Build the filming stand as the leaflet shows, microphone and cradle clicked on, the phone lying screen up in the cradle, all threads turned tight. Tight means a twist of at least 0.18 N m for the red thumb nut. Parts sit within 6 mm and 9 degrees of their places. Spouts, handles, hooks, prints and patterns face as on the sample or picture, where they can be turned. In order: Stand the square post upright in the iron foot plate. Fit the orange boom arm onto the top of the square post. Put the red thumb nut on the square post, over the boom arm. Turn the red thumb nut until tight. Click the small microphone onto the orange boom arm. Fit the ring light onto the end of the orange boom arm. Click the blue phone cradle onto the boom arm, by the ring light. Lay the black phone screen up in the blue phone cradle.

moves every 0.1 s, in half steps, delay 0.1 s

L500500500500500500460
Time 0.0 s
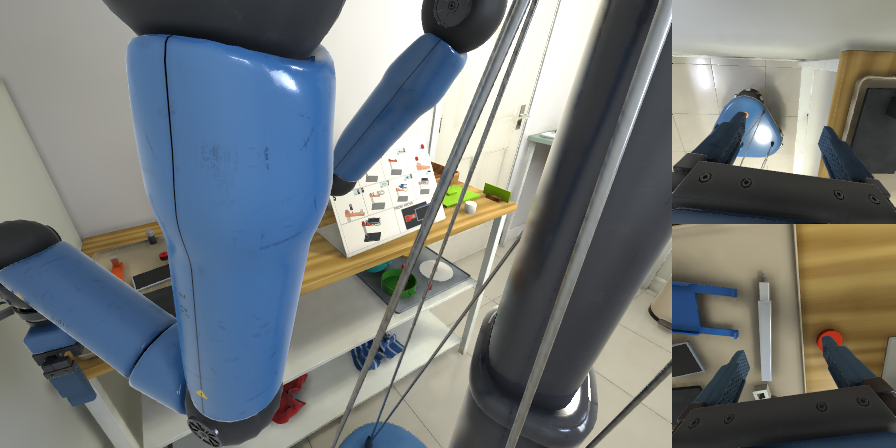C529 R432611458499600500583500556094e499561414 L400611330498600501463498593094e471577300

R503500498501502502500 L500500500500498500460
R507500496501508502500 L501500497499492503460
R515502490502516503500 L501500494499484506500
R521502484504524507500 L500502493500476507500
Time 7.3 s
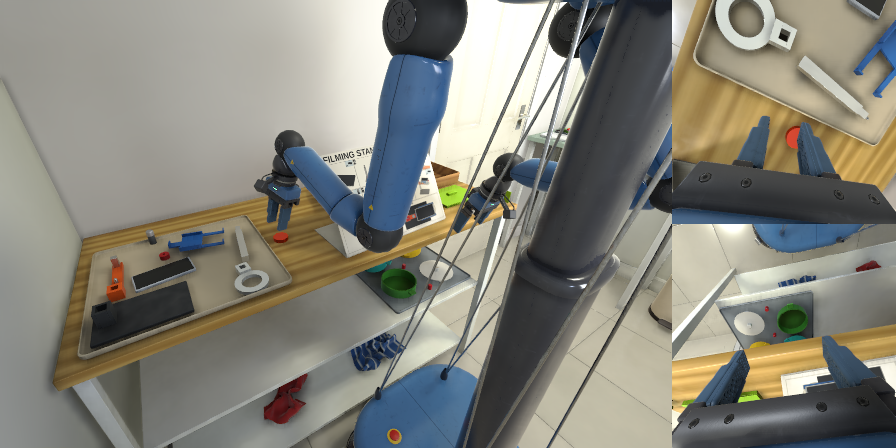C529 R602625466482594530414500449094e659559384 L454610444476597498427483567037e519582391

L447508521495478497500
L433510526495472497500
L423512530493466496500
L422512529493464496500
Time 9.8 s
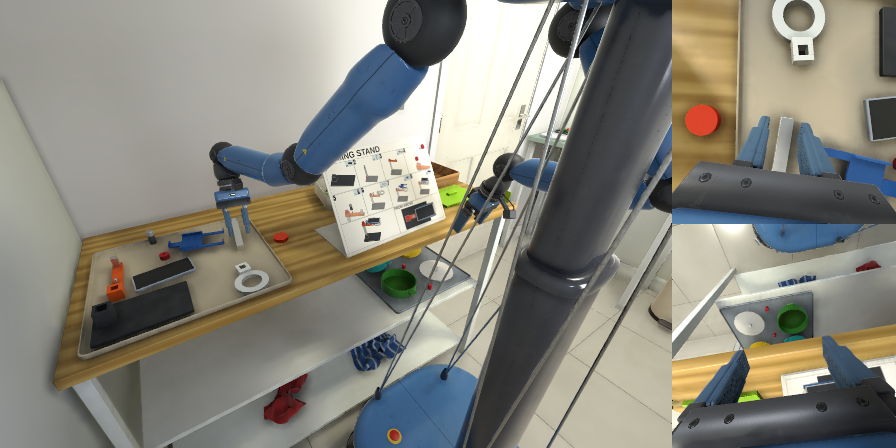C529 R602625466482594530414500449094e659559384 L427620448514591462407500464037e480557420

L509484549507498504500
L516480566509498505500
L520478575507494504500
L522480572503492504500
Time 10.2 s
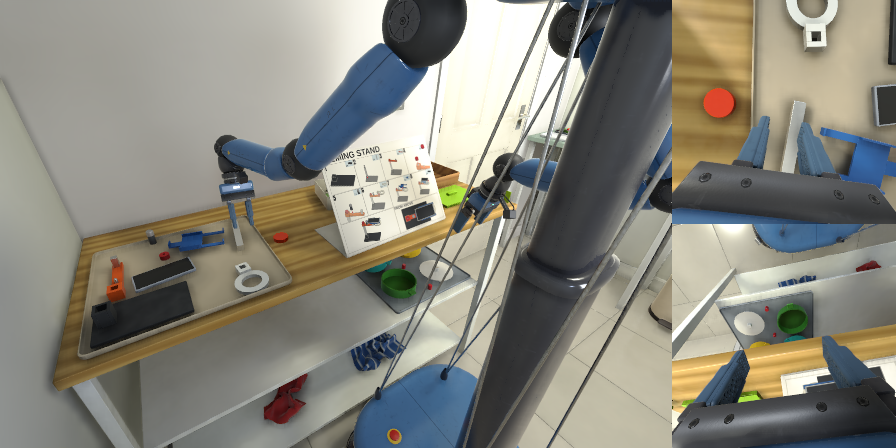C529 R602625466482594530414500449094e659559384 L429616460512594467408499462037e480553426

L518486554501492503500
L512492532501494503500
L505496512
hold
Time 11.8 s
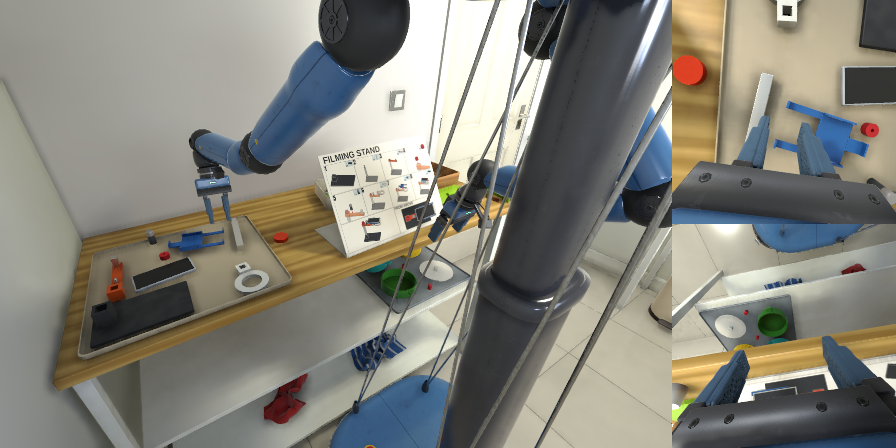C529 R575625451482594530414500449094e631559368 L406614454512594468410497457037e452549414

B501539500
B500531500
B500522500
B500510500
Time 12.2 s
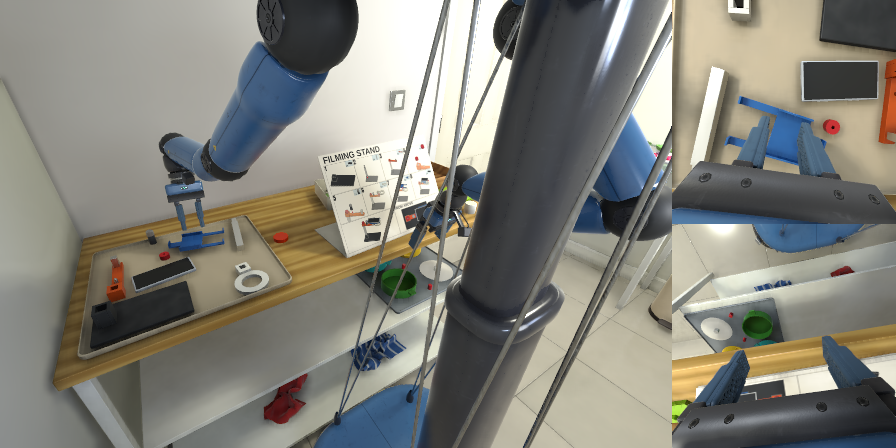C529 R561625442482594531414500449094e618559360 L391614446512594469410497457037e439549407

hold
hold
hold
hold
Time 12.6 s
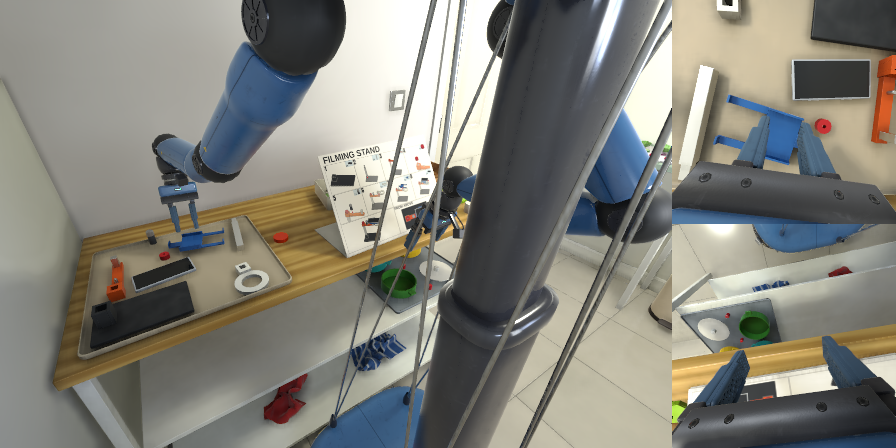C529 R561625442482594530414500449094e618559360 L391614446512594468410497457037e439549407

hold
L504502505 B500500500
L517502519501500498500
L538504539503502499500
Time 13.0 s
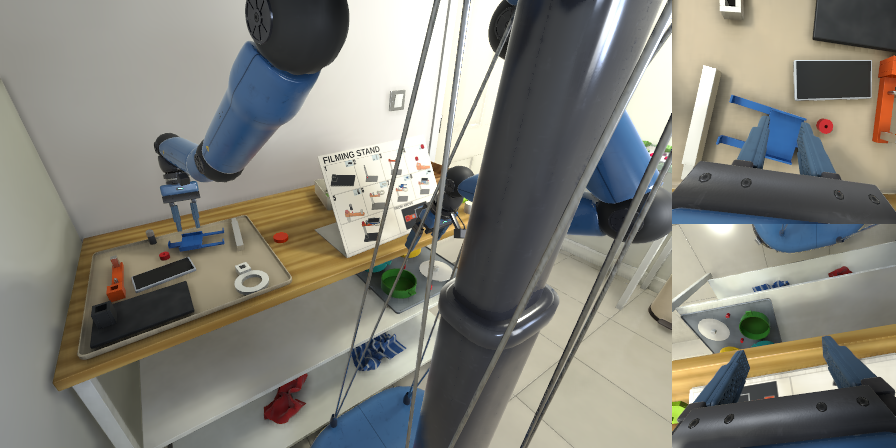C529 R560625442482594531414500449094e618559360 L392614447512594469410497457037e440548408

L552506554503502499500
L560508561501504498500
L559508558499504497500
L564496538496506495500
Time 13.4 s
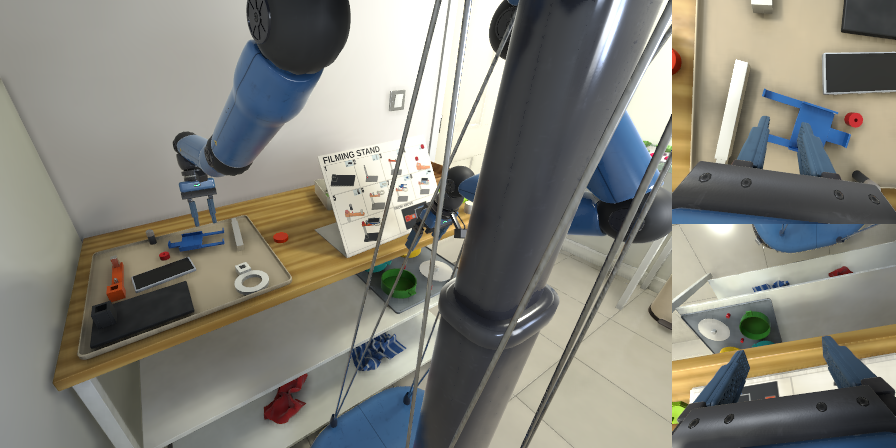C529 R561625442482594530414500449094e618559360 L402615457512594469409498459037e443546413

L564482517493506496500
L556492502491506495500
L544508495493504496500
L527520492495502497500
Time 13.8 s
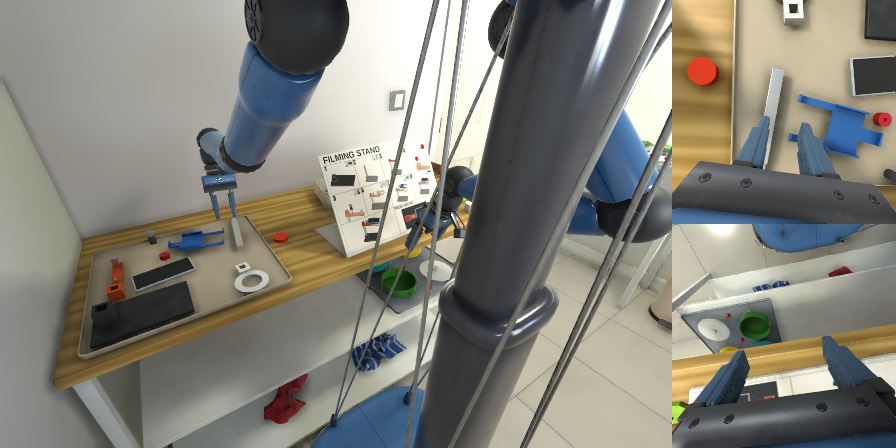C529 R561625442482594530414500449094e618559360 L416614462514592463407499463037e451548417

L511524492
hold
L499506497
hold
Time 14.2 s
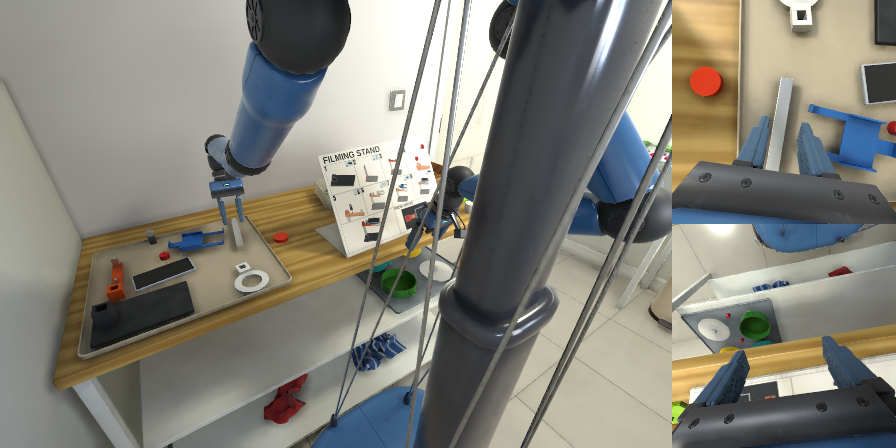C529 R561625442482594530414500449094e618559360 L419618461514591462407500464037e451549416

hold
L503508499
L505518498
L508530498
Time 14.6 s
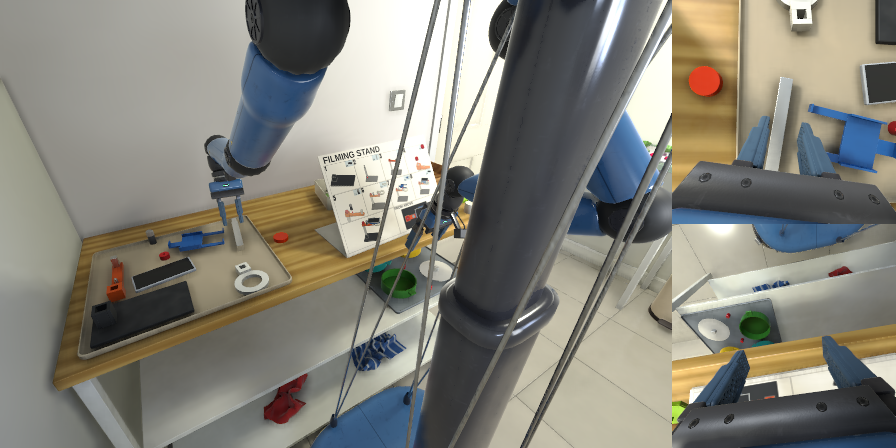C529 R561625442482594530414500449094e618559360 L419619461514591462407500464037e451549417

L507538495
L505532496
L502522497
L501512498
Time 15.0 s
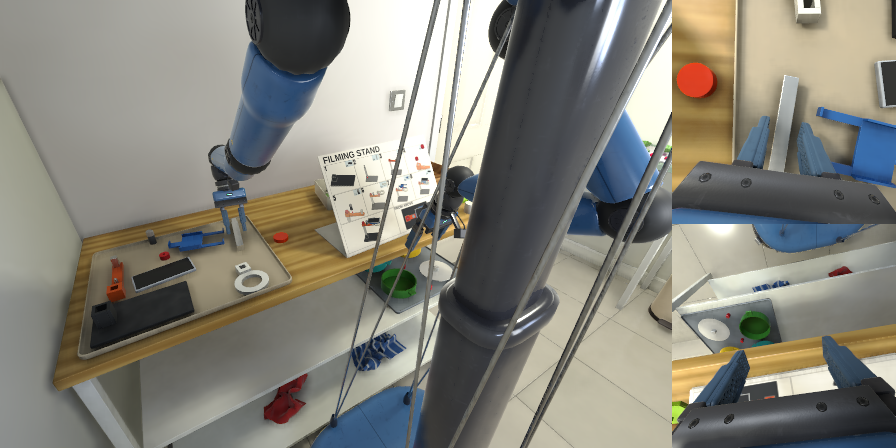C529 R561625442482594530414500449094e618559360 L420626460515591462407500464037e451548417

hold
hold
hold
L501500498500500500463
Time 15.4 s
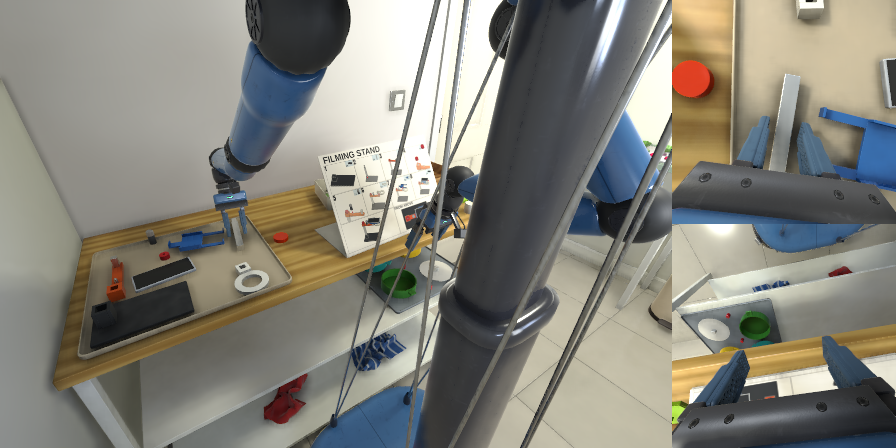C529 R561625442482594530414500449094e618559360 L420628460514591462407500464037e451548417

hold
hold
L500498500
hold
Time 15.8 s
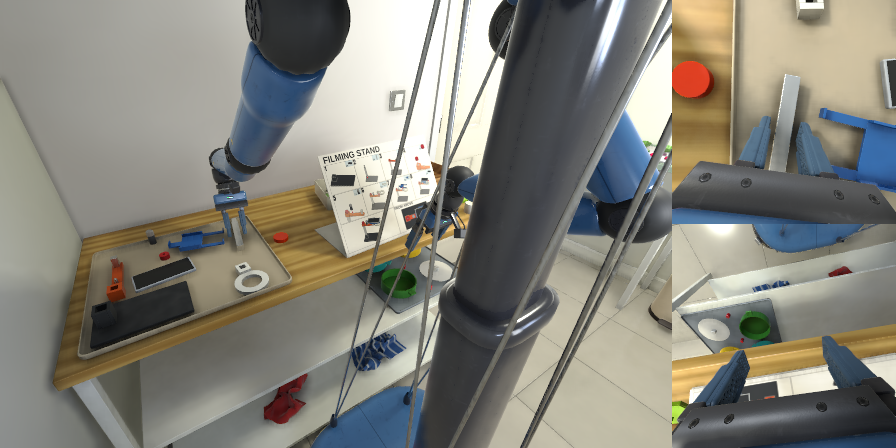C529 R561625442482594530414500449094e618559360 L420628460514591462407500464028e451548417

hold
hold
hold
L500492500
L500482500
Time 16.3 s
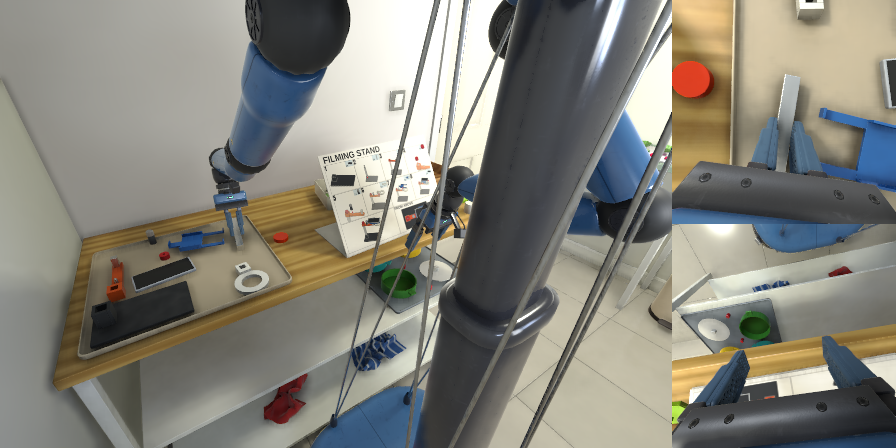C529 R561625442482594530414500449094e618559360 L420627460515591462407500464019e451549417

L494466499499498502500
L481448496499494506500
L464444494497490514500
L448452491494484522500
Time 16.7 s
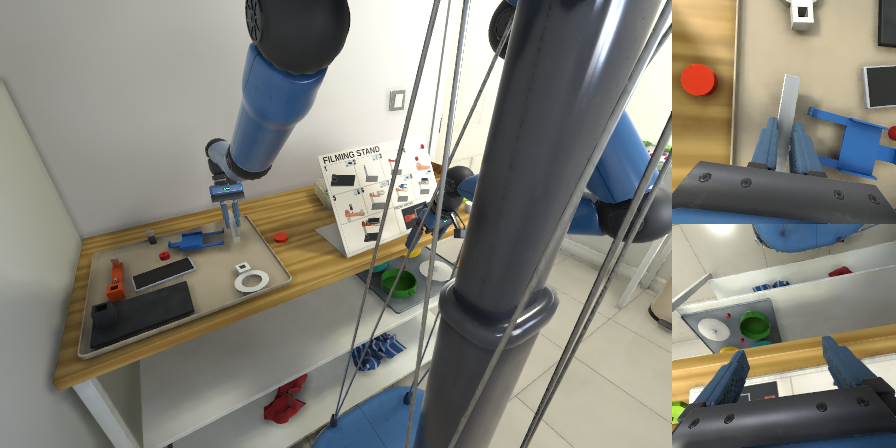C529 R561625442482594530414500449094e618559360 L416617459511592462409494460019e452551415

L438466488495480525500
L435478484494480527500
L436486475496480528500
L439486466498480529500
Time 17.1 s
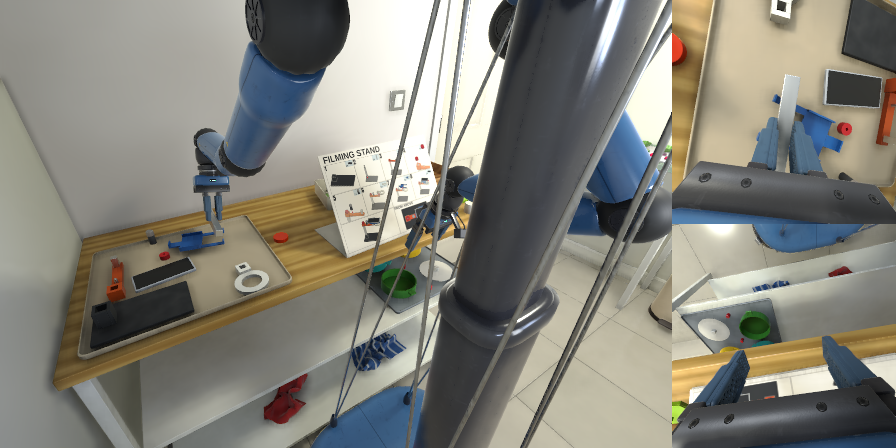C529 R561625442482594530414500449094e618559360 L404612456501591459417477449019e449549415

L444486457499480530500
L446484449499480530500
L447484443500480528500
L447484438502480529500
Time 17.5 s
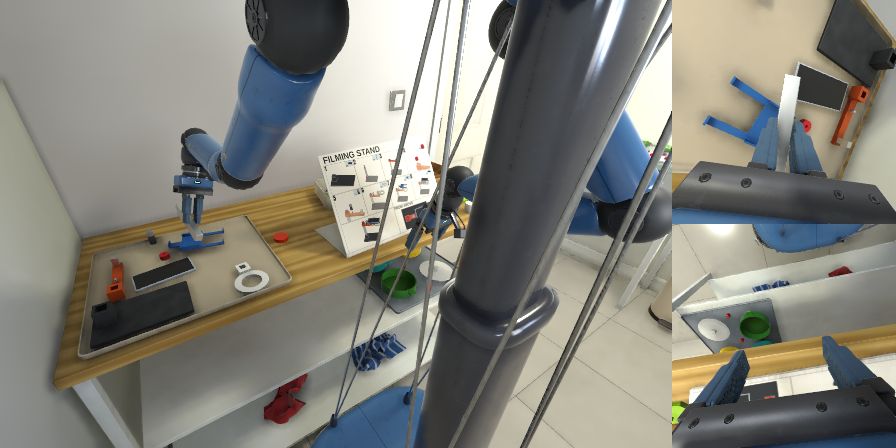C529 R561625442482594530414500449094e618559360 L390609445486590458435459436019e448556407

L450484438502482529500
L451482436502482529500
L455482438503482527500
L462486444505486524500
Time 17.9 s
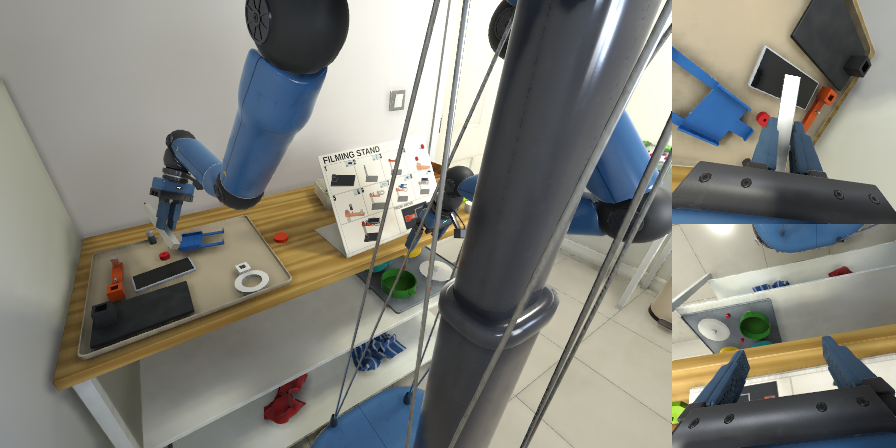C529 R561625442482594530414500449094e618559360 L379605431473586457455450426019e449563398

L471490458504490518500
L482492474500494512500
L492494486501496507500
hold
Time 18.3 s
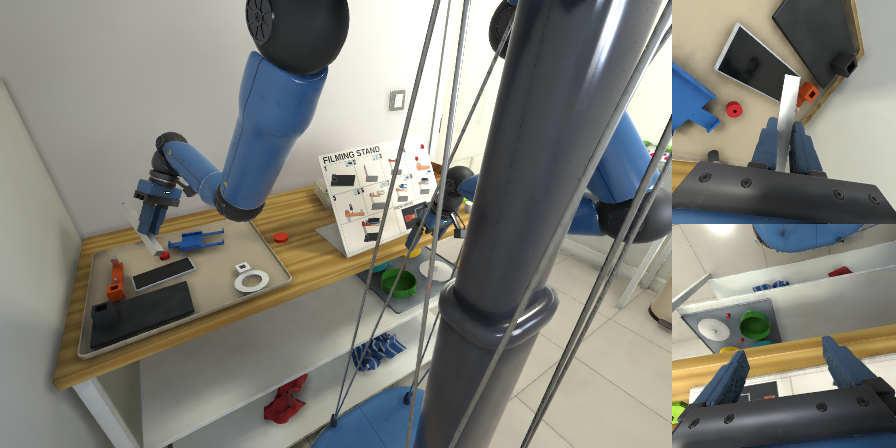C529 R561625442482594530414500449094e618559360 L375604424467584457464447423019e450565394

L500500500500500500500
hold
L500498500
B500497500
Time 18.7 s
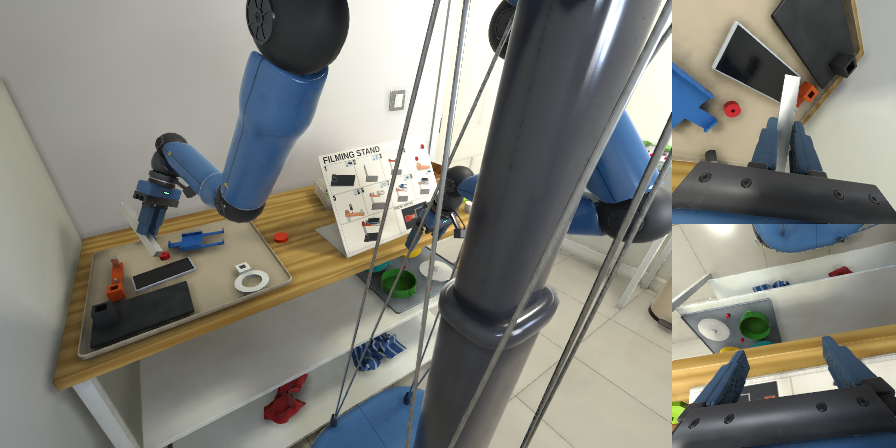C529 R561625442482594530414500449094e618559360 L374604424467584457464447423019e450565394

B500489500
B500477500
B500465500
B499456500
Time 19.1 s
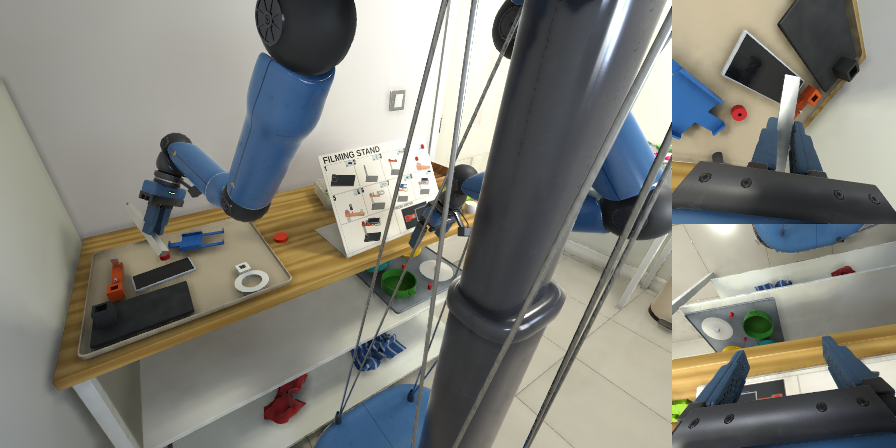C529 R565625445483594531414501449094e622559363 L379605426468585457464448423019e454565396

B499450499
B500448499
B500448500
B500452500
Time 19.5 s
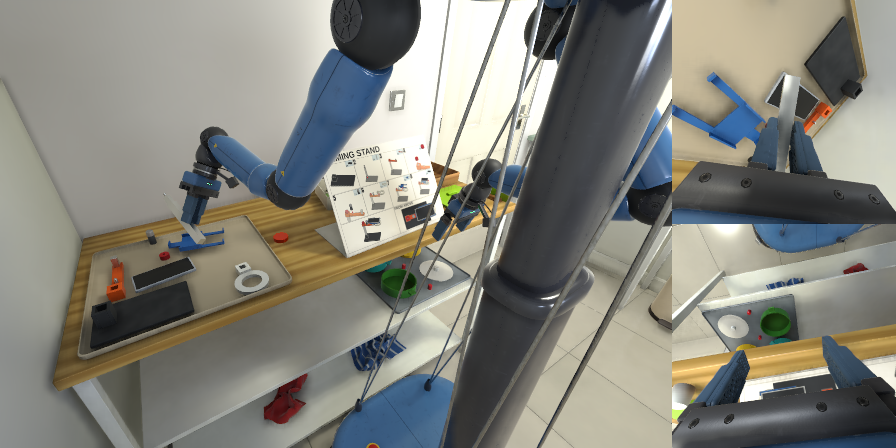C529 R589625458482594530414500449094e645559376 L402603440467584457464447423019e477565410

B499458500
B500467500
B500478500
B500490499
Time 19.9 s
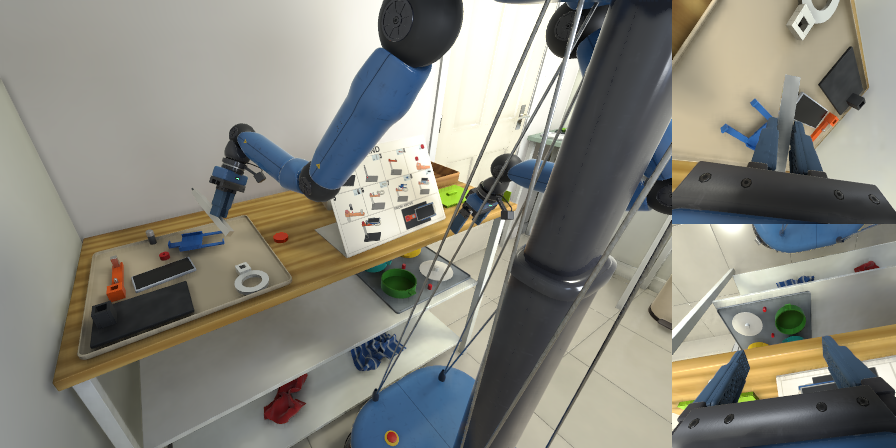C529 R602626466482594530414499449094e659559384 L416603448467584457464447423019e491565417

hold
hold
hold
hold
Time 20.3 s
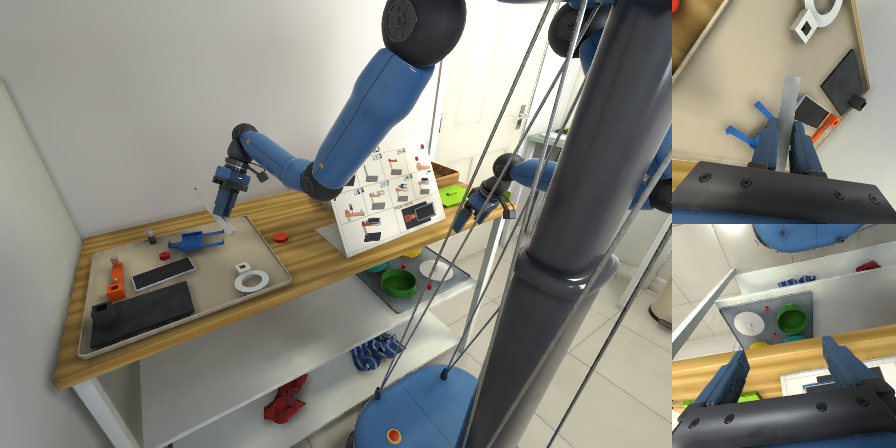C529 R601625465482594531414500449094e659559384 L415604447467584457464447423019e491565417

hold
L501494494501498503500 B500500500
L493494480503494506500
L477496460505490512500
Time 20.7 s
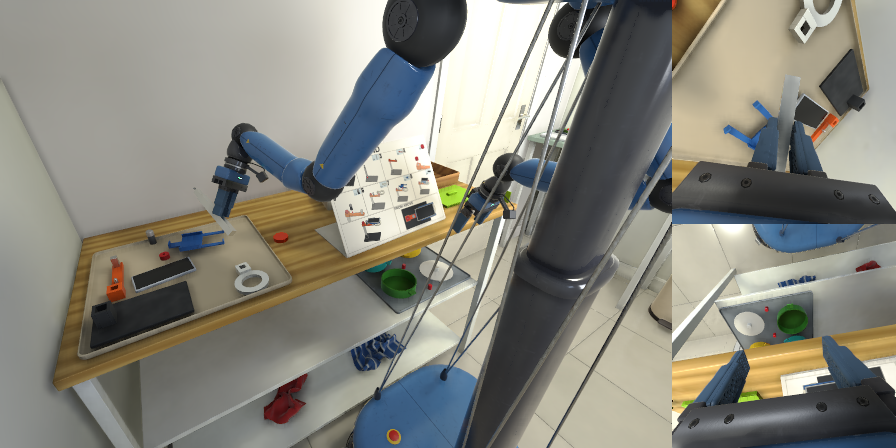C529 R602625466482594530414500449094e659559384 L415603447467584457466447423019e491566417

L467496440506486517500
L461492426508482523500
L456488418509480528500
L455488416511478529500
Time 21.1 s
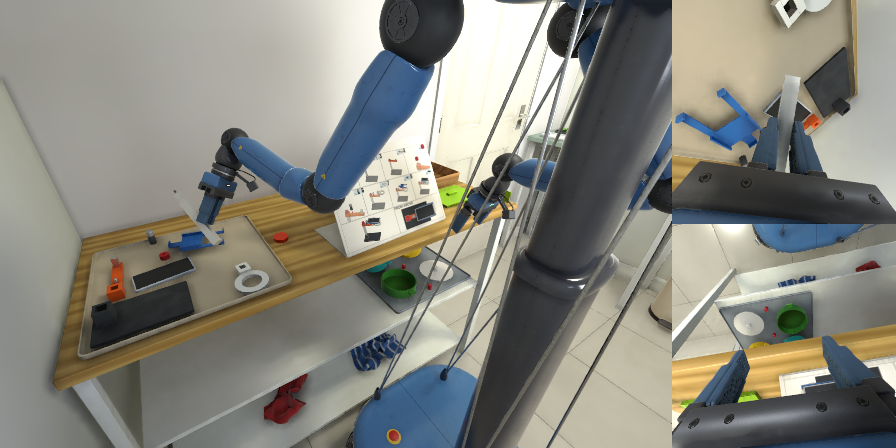C529 R601625465482594530414500449094e659559384 L406602431458581458486449415019e492570408

L455488413510478531500
L452490414510480531500
L451490415510482531500
L452490418510482531500
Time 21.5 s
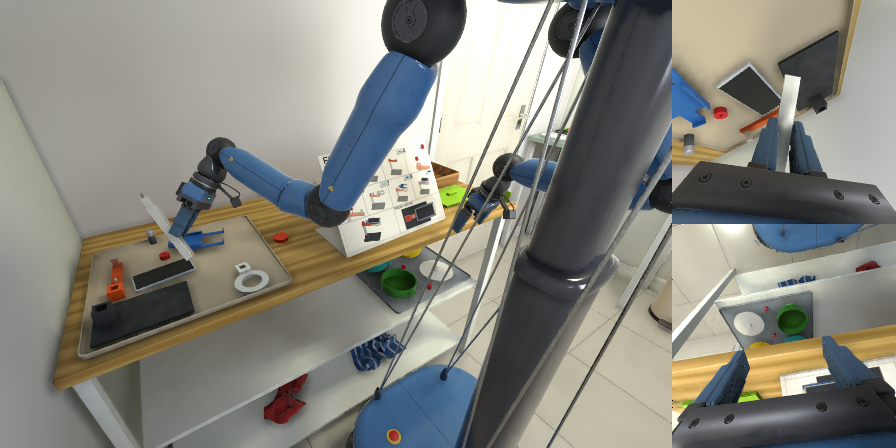C529 R602625465482594530414500449094e659559384 L395600412447573457510456411019e494574399

L455490420512482532500
L458490424512484532500
L459490429511484534500
L464490434511486534500
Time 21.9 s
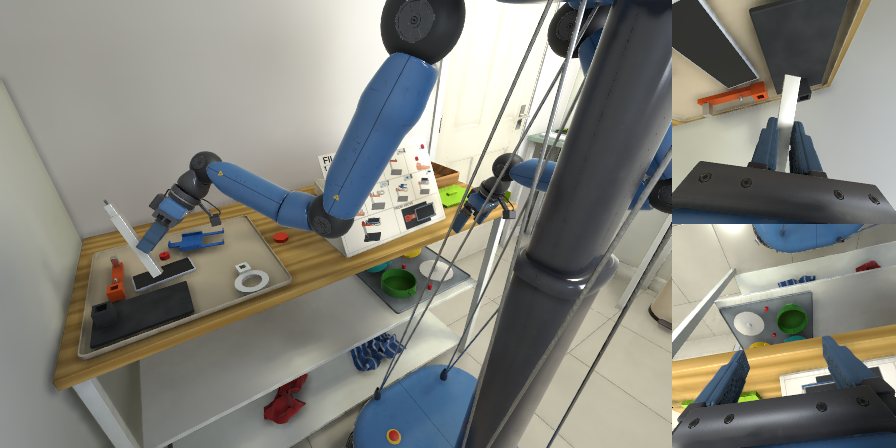C529 R602625465482594530414500449094e659559384 L386598395437563456532469410019e496576392

L463490438511486534500
L464492441511488534500
L468494443511490534500
L474498449512492532500
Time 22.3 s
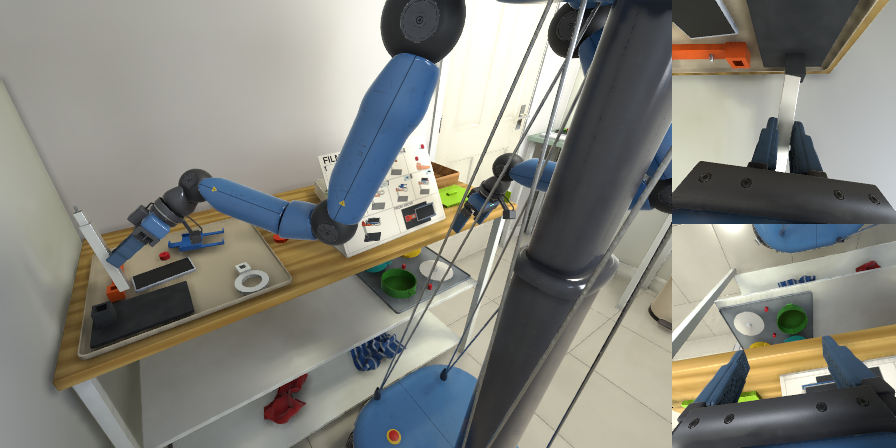C529 R602625465482594530414500449094e659559384 L379597383428552455544484412019e497577389

L476502457511492529500
L484510471507494520500
L493514484503498511500
L498510495
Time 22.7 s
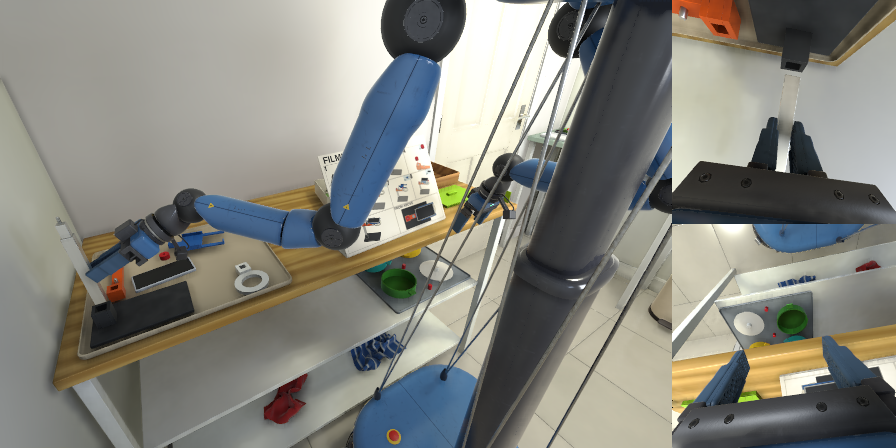C529 R602625465482594530414500449094e659559384 L374598375421541454550499413019e498577386

hold
L500498500
hold
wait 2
L498508499
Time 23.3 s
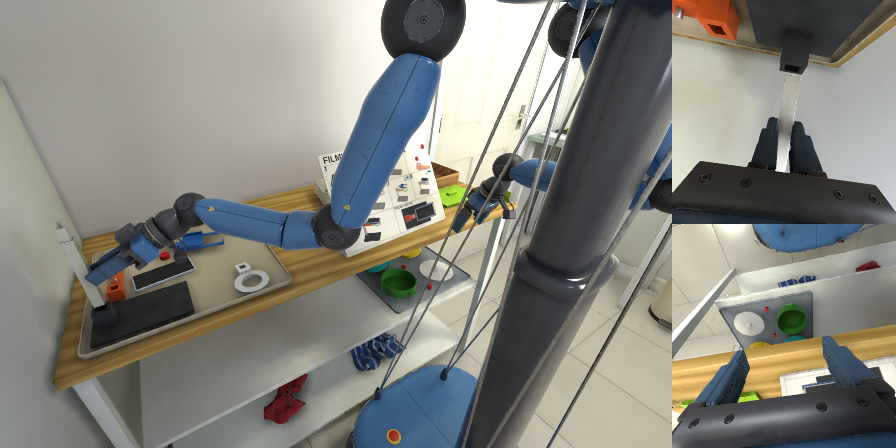C529 R602625465482594530414500449094e659559384 L374599374421541454550500413019e499578386

L496516500
L496518500
L498516499
L500518500
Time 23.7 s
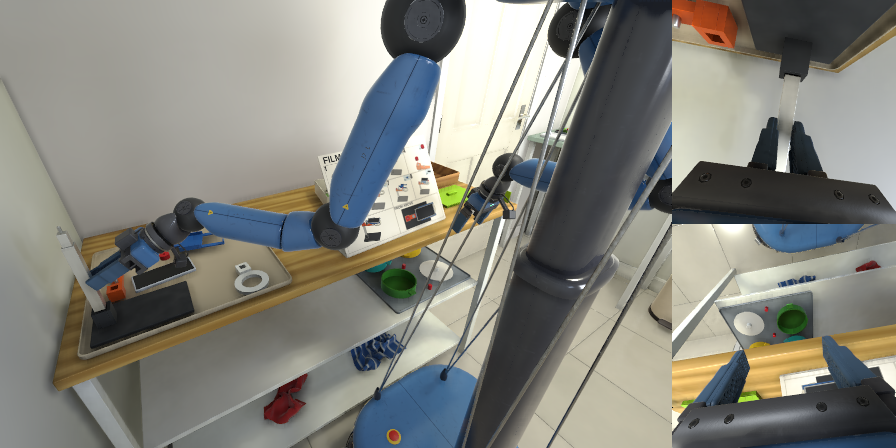C529 R602625465482594530414500449094e659559384 L373603374421541454550500413019e498577386

L502522501
L500532500
L500538500501498498500
L498536499
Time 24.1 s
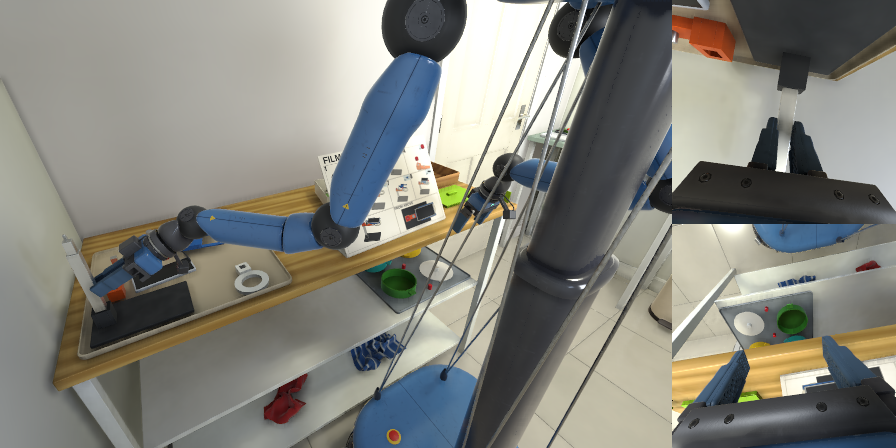C529 R602625465482594530414500449094e659559384 L373609374421540454551500414019e497577386

L498532499501500498500
L497524496
L497516496
L497516496
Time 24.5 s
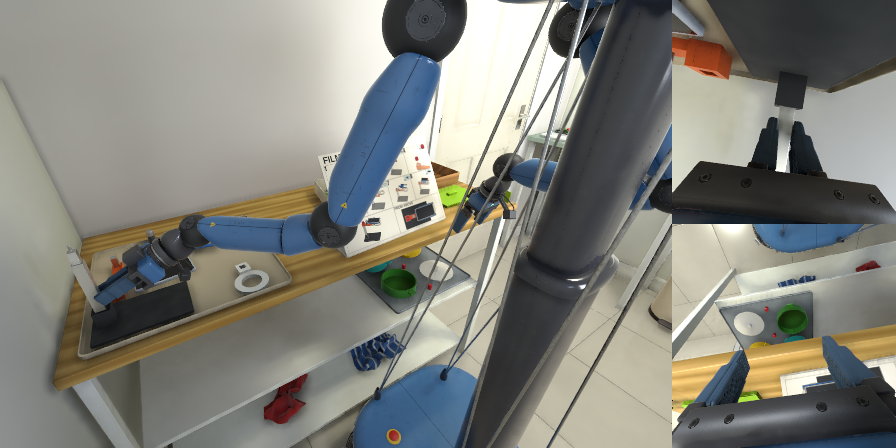C529 R602625466482594530414500449094e659558384 L373612374421540454551500414019e496577386

hold
L497512498
L498508499
L498504499
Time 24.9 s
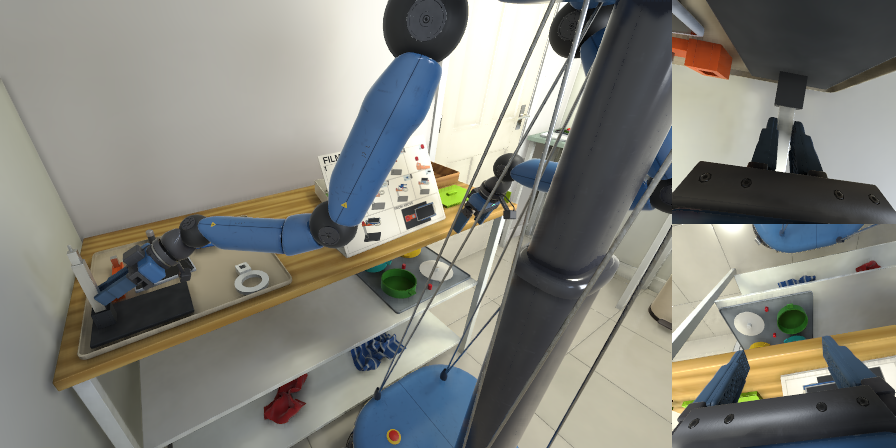C529 R602625465482594530414500449094e659559384 L373612374421540454550500414019e497577386

L501500498
hold
hold
hold
L500500500500500500530
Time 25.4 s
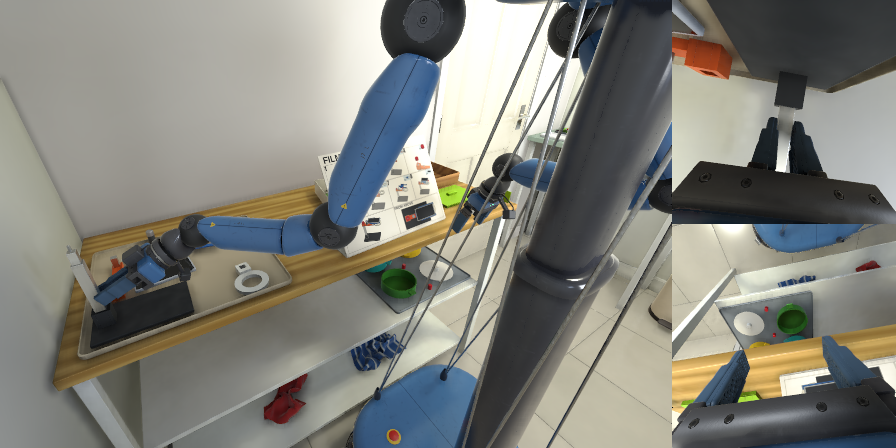C529 R602625465482594530414500449094e659559384 L373612374421541454550500414019e497577386

hold
hold
hold
L500500500
hold
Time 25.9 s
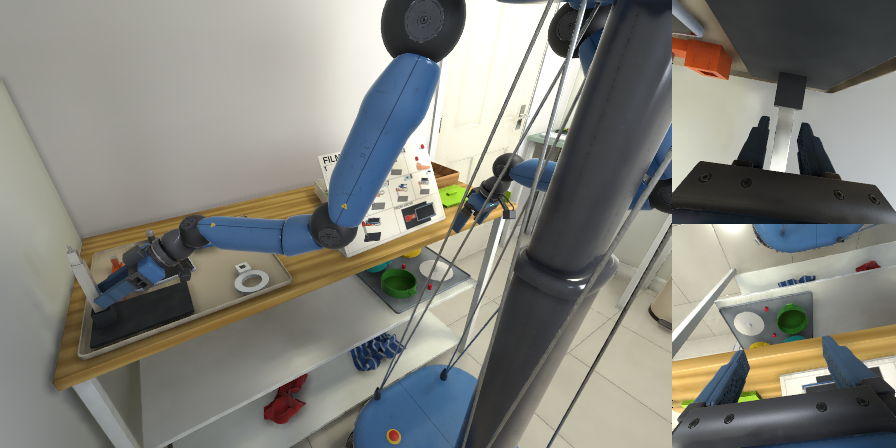C529 R602625465482594530414500449094e659559384 L373613374421541454550500414049e497577386

hold
hold
L505496503
L514490508
L528482520502500497500
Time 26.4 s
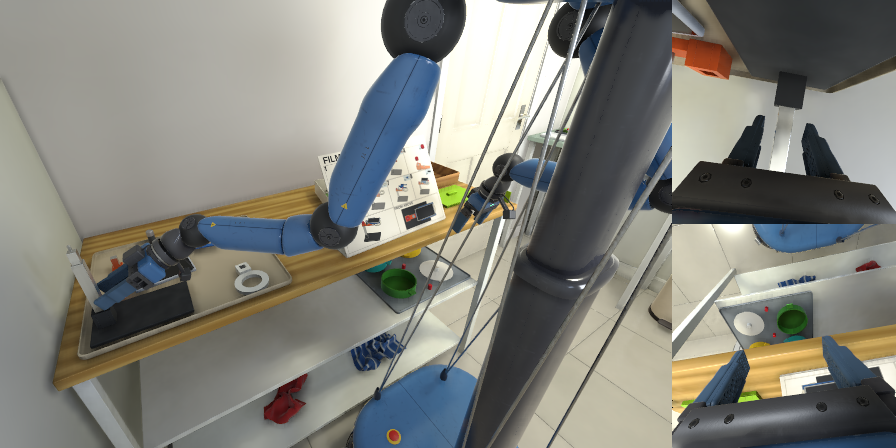C529 R602625465482594530414500449094e659559384 L374612375421541454550500414049e498577386

L538472535504500493500
L533474544507498488500
L511488545511498481500
L486502545515500474500
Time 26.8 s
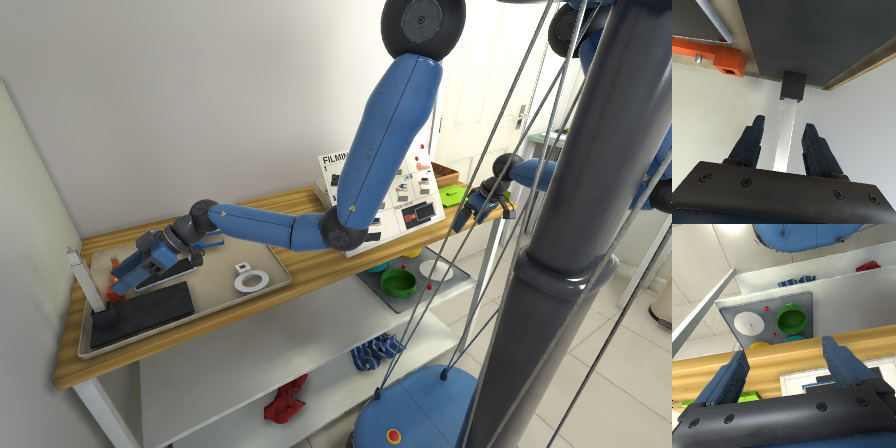C529 R602625465482594530414500449094e659559384 L381607382425548455551500414049e501578388

L465516542518500469500
L454518536518498469500
L454516534515498474500
L460508530514500478500
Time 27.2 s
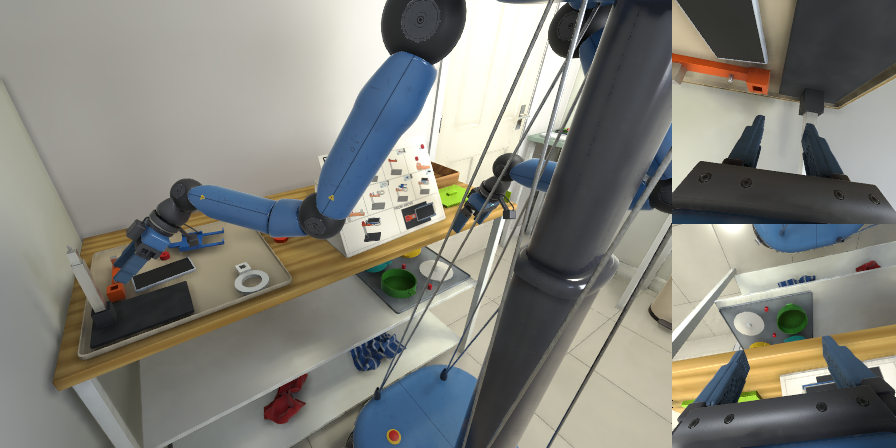C529 R602625465482594530414500449094e659559384 L373610391438568462552499414049e484570392

L468498528513500480500
L475500520512502482500
L482516513511502485500
L485528503508500490500
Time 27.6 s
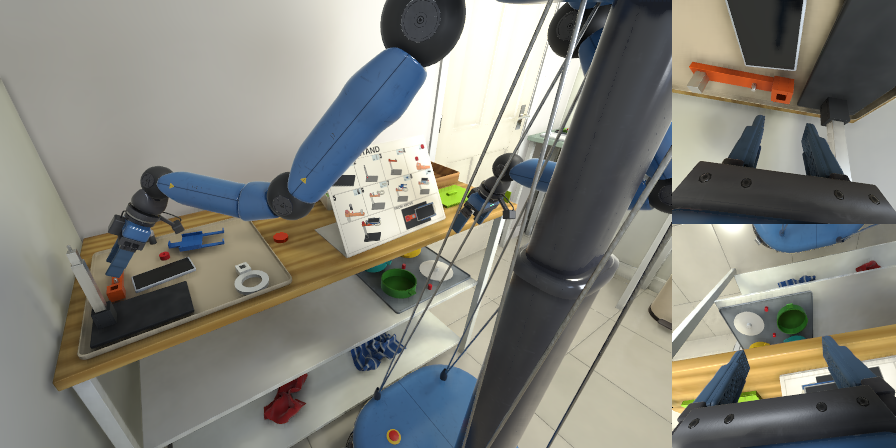C529 R602625465482594530414500449094e659559384 L367611396447579468551499414049e475563394

L488530498
L493522496
hold
hold
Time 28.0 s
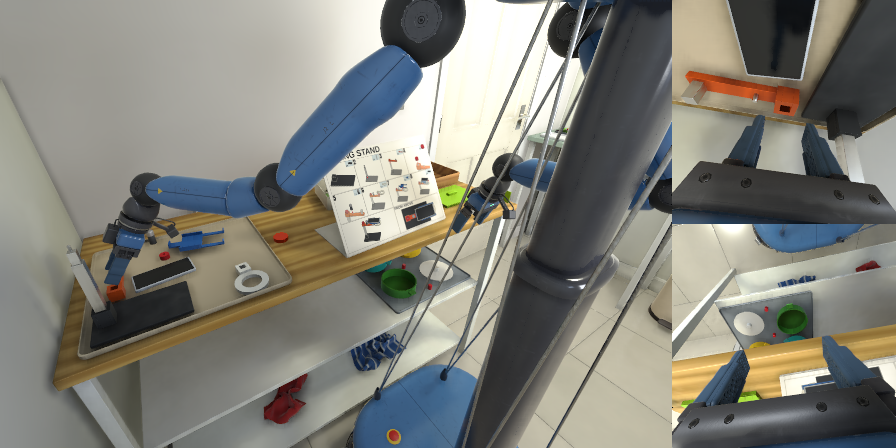C529 R602625465482594530414500449094e659559384 L364617396451582471551500414049e470560394

hold
hold
L498510499
L496520500
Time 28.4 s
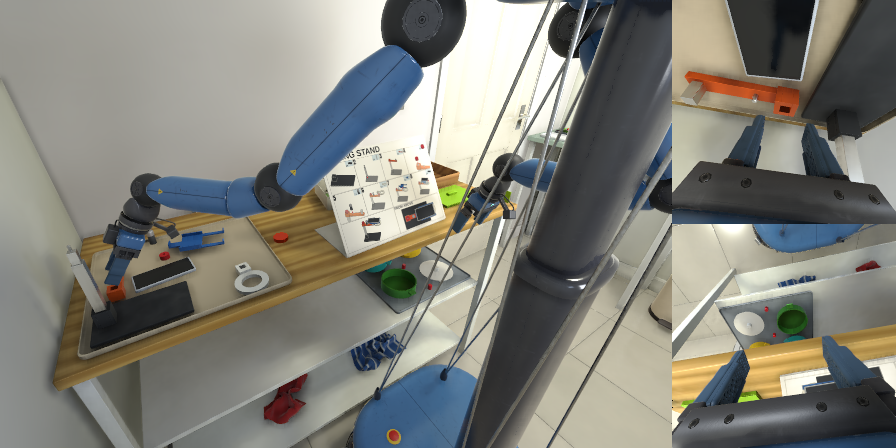C529 R602625465482594530414500449094e659559384 L364617396451582471551500414049e470559394

L492530498
L491536495500502500500
L491532495
L493524496
